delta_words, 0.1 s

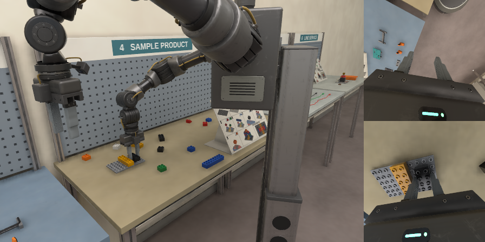R -252 546 1084, 0 100 0, 72 0 69, 31. L -275 195 526, 0 100 0, 83 0 -56, 54. Base. Camera 575, -1 32 95, 100 3 0

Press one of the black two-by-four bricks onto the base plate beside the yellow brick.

R down 1 tipaway 0 close 31 L left 1 down 1 B500500500
